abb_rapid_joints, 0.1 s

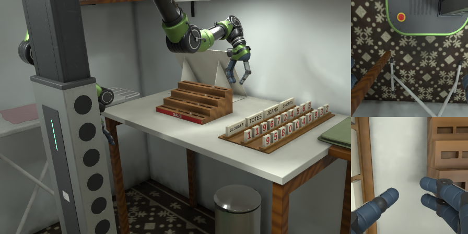R joints -10 27 71 -38 -108 -97, 591 -183 1027, -18 2 -98, -7 100 4, 26, tips 0 -22 146, 12 21 147, -12 21 147. L joints -4 -35 89 -1 -93 -1, 94 227 771, 2 -1 -100, -100 9 -2, 126, tips 0 75 145, 12 -74 147, -12 -74 147. Torso joints 816. Base. Camera -623 -1118 1398, 63 70 -33, 73 -68 -7
T_ROB_R: MoveAbsJ [-9.8,27.2,70.6,-38.4,-107.5,-96.8], vmax, fine, tool0;
T_ROB_R: g_MoveTo 25.7;
T_ROB_R: Set_thumb [0.0,-21.8,145.5];
T_ROB_R: Set_index [11.5,21.0,146.7];
T_ROB_R: Set_middle [-11.5,21.0,146.7];
T_ROB_L: MoveAbsJ [-4.1,-34.5,89.0,-0.6,-93.0,-1.1], vmax, fine, tool0;
T_ROB_L: g_MoveTo 126.1;
T_ROB_L: Set_thumb [0.0,75.2,145.4];
T_ROB_L: Set_index [11.5,-74.1,146.5];
T_ROB_L: Set_middle [-11.5,-74.1,146.5];
Set_torso [815.9];
Set_base [0.0,0.0,0.0];

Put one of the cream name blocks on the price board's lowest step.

T_ROB_R: MoveAbsJ [-9.3,26.7,71.4,-38.2,-107.4,-97.2], vmax, fine, tool0;
T_ROB_R: g_MoveTo 26.0;
T_ROB_R: Set_thumb [0.0,-22.1,145.6];
T_ROB_R: Set_index [11.5,21.1,147.0];
T_ROB_R: Set_middle [-11.5,21.1,147.0];
T_ROB_L: MoveAbsJ [-6.2,-34.8,89.3,0.4,-93.0,0.7], vmax, fine, tool0;
Set_base [-15.9,-34.3,-3.7];
